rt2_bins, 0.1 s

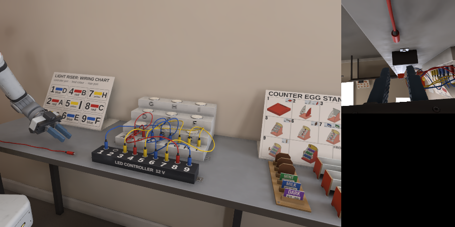R 198 397 74, 80 -27 -53, 32 95 0, 24. Base. Camera 584 -418 427, 4 96 -29, 100 -3 3

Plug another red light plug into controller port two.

0 128 129 122 128 128 128 199 128 128 128
